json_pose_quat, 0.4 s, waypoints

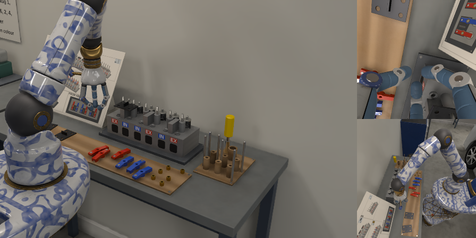R 486 177 115, 1 -2 -100, 96 -28 1, 18, tips 0 -17 147, 14 9 146, -15 9 146. Base. Camera -567 -798 737, 78 46 -43, 52 -85 4
{"arm": {"position": [0.486, 0.177, 0.115], "rotation": [0.011, 0.801, 0.599, -0.004], "gripper": 0.018, "thumb": [0.000, -0.017, 0.147], "index": [0.014, 0.009, 0.146], "middle": [-0.015, 0.009, 0.146]}, "base": [0.000, 0.000, 0.000]}

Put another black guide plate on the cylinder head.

{"arm": {"position": [0.415, 0.264, 0.040], "rotation": [0.000, 0.716, 0.698, -0.002], "index": [0.015, 0.008, 0.147], "middle": [-0.015, 0.009, 0.147]}}
